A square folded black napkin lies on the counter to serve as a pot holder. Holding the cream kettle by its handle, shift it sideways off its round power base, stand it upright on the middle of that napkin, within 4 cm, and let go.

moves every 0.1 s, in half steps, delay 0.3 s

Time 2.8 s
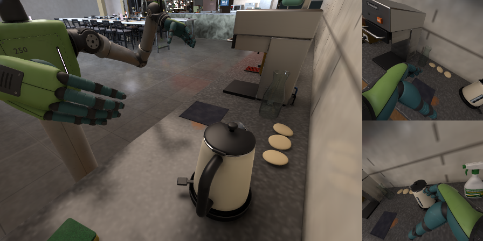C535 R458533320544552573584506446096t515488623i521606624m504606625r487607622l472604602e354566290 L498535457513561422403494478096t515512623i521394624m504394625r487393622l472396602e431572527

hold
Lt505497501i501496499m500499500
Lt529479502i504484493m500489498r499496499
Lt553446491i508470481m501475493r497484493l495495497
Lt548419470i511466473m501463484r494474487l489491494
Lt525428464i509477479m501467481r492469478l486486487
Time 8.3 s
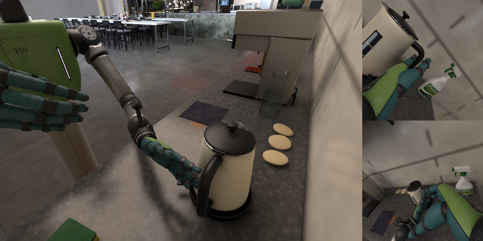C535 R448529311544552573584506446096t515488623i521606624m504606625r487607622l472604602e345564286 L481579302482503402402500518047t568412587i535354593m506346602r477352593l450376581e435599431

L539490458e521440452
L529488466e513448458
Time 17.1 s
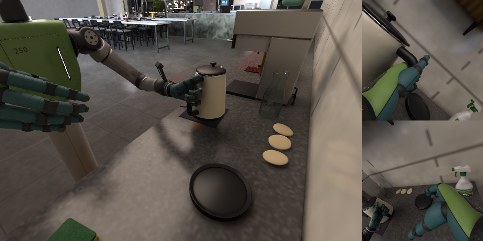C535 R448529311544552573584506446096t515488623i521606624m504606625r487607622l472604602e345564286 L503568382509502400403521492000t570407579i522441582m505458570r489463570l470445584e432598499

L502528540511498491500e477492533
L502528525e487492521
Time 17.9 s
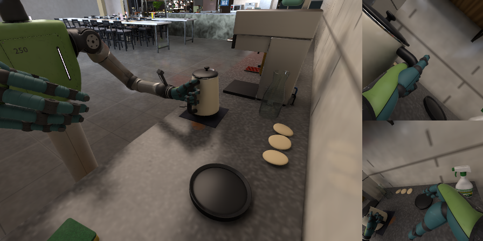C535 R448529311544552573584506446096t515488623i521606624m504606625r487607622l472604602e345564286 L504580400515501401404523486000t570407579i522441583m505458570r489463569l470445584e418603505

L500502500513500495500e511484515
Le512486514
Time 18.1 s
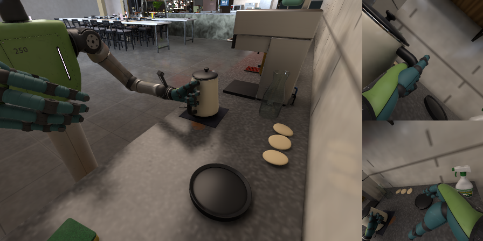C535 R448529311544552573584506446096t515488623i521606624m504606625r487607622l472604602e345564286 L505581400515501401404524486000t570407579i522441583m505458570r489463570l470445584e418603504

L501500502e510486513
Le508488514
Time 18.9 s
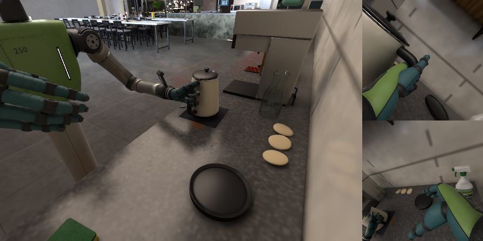C535 R448529311544552573584506446096t515488623i521606624m504606625r487607622l472604602e345564286 L504582399515503401404524486000t570407579i522441582m505458570r489463570l470445584e418603505

L501504502497500503500t495497501i500501500m500499498
Lt495498501i500497512m500501505r500499499
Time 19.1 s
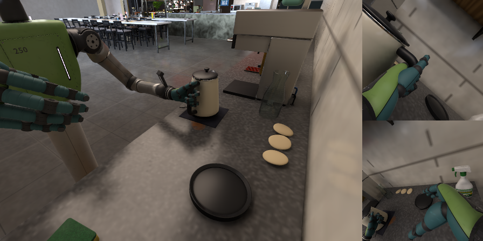C535 R448529311544552573584506446096t515488623i521606624m504606625r487607622l472604602e345564286 L504582399515503401404524486000t570408579i522441582m505458570r489463570l470445584e418603505

Lt496499501i500477529m500490536r500497519l499497505
Lt496501504i504441527m500446556r498465549l496482516
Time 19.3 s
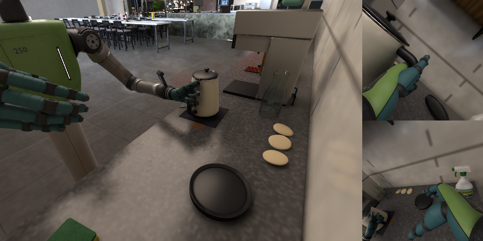C535 R448529311544552573584506446096t515488623i521606624m504606625r487607622l472604602e345564286 L504581399515502401404523486000t571408579i522441583m505458570r489463569l470445584e417604504

Lt497503506i512421497m501392525r491413540l489455514
L497504497i511442481m500403493r489400504l483440494
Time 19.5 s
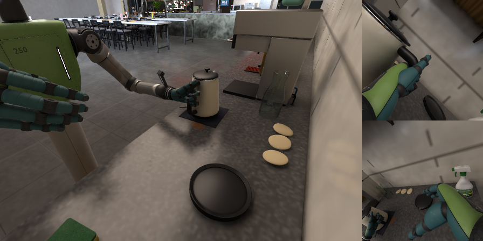C535 R448529311544552573584506446096t515488623i521606624m504606625r487607622l472604602e345564286 L505581400515500401403521485000t573409580i521439591m505459574r489463570l470445584e417603504

Lt498501503i506474481l486457486
L498500501502500499500t499500500i505491489m500486487r496475482l493482486
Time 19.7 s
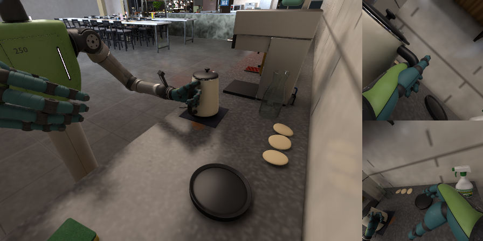C535 R448529311544552573584506446096t515488623i521606624m504606625r487607622l472604602e345564286 L505582400515502401403522486000t570410583i523397616m506427623r488445610l468433598e418603505

Lt499500500i504495493m500492492r498492491l497494492
Li504497495m500494494r499494494l499495494
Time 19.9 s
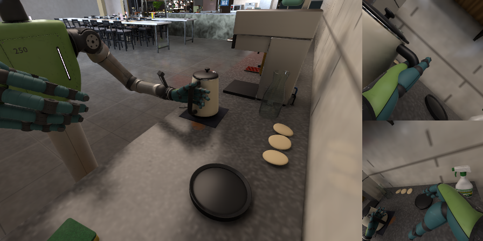C535 R448529311544552573584506446096t515488623i521606624m504606625r487607622l472604602e345564286 L505582400515502401403522486036t570412586i531361601m506361616r481382617l459398600e417603505

L490500502t500500501
L476500506503498497500i502500500m500499499r500498498
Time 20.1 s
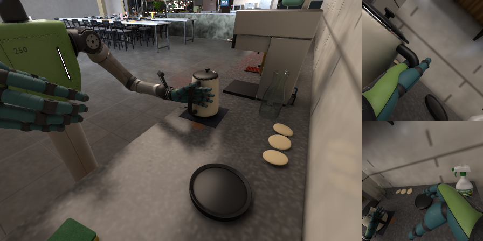C535 R448529311544552573584506446096t515488623i521606624m504606625r487607622l472604602e345564286 L505582400515502401403522486045t569412586i532354594m506349604r478358600l452381588e417603505

L462506514i501501501
L453512522i501501502
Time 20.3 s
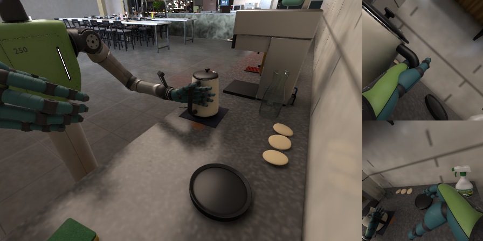C535 R448529311544552573584506446096t515488623i521606624m504606625r487607622l472604602e345564286 L504582400515502401403522486049t568412586i535352590m506344599r477354596l451377583e418603505

L439520530502500499500i500501502
L425522534i500501502
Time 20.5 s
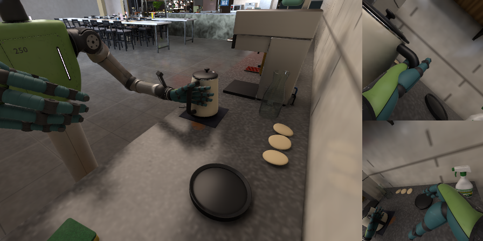C535 R448529311544552573584506446096t515488623i521606624m504606625r487607622l472604602e345564286 L502582400515502401404523486050t569412587i535351589m506344599r477352594l451376582e415604505

L415522536i500502502
L409522536i501501501
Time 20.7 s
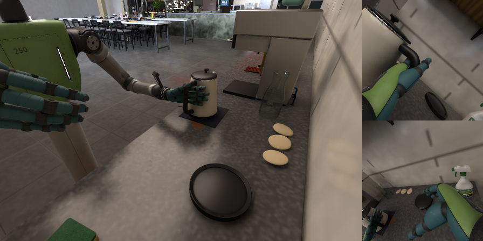C535 R448529311544552573584506446096t515488623i521606624m504606625r487607622l472604602e345564286 L497584403515503401404523486049t569412587i536352590m506343598r477352594l451376582e410605507

L408518534i501502502
L415514529
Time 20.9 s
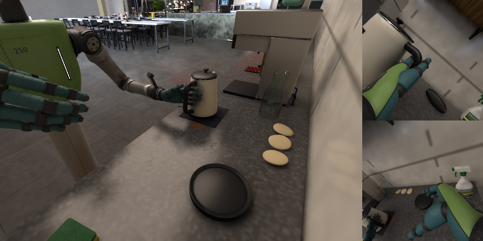C535 R448529311544552573584506446096t515488623i521606624m504606625r487607622l472604602e345564286 L490586406516503401404523486049t568412587i535352591m506343598r477352594l451376582e401605510

L432510524i499501501
L452506516500502500500i499500500
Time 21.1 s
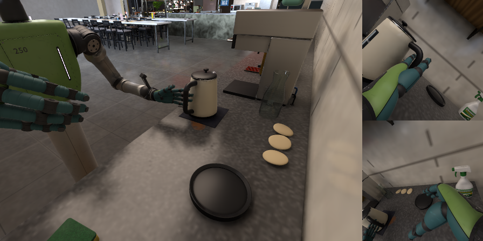C535 R448529311544552574584506446096t515488623i521606624m504606625r487607622l472604602e345564286 L480588411516503401404523485049t568412587i535353591m506343598r477352594l451376582e389604513

L475504508i499499500
L491502504
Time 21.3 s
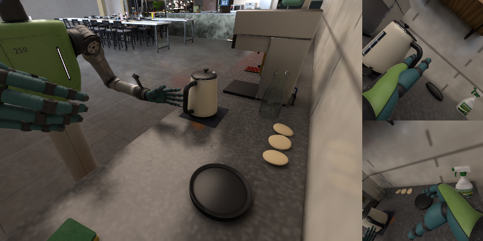C535 R447529311544552574584506446096t515488623i521606624m504606625r487607622l472604602e345564286 L468590415516503401404524485048t568412587i535355593m506343598r477352594l451376582e374602516

hold
hold
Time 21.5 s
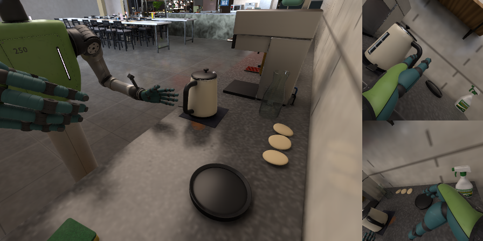C535 R447529311544552573584506446096t515488623i521606624m504606625r487607622l472604602e345564286 L465590416516503401404524485048t568412587i535355593m506343598r477352594l451376582e372601516

hold
hold
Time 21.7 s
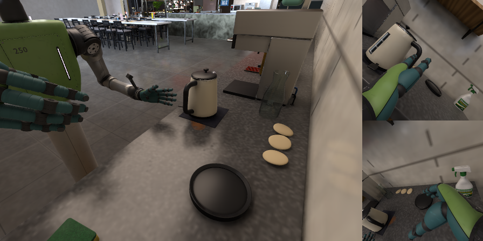C535 R448529311544552573584506446096t515488623i521606624m504606625r487607622l472604602e345564286 L463590416516503401404524486049t568412587i534354593m506343598r477352594l451376582e370600517

L502502499
L503504501
